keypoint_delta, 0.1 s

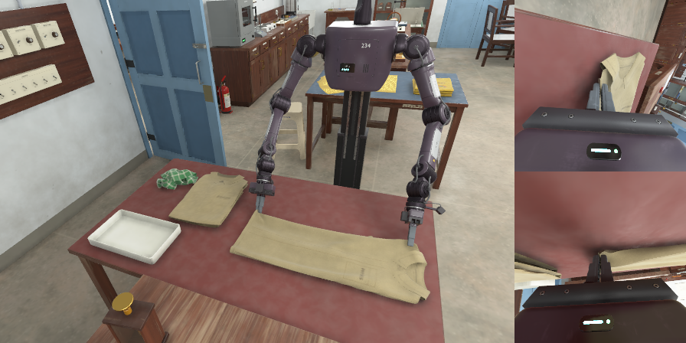R -56 901 1051, -21 70 -69, 94 -5 -34, 2. L 517 901 815, -27 70 -66, -26 -72 -65, 3. Base. Camera 932, -4 55 83, 100 7 0

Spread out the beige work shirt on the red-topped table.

R501501502506506505497506508 L501498502504510508502502503
